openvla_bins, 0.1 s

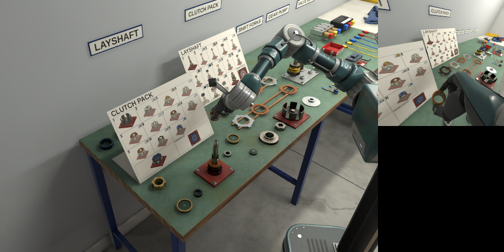R 101 -47 1226, -44 61 66, 29 -60 74, 19, tips 15 22 124, 15 68 125, 6 45 63, -10 42 56, -22 42 51. Base. Camera 930, -1 -78 -62

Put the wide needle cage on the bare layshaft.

127 141 114 128 128 128 11 128 128 128 128 128 128 128 128 128 128 128 128 128 128 128 128 128 128
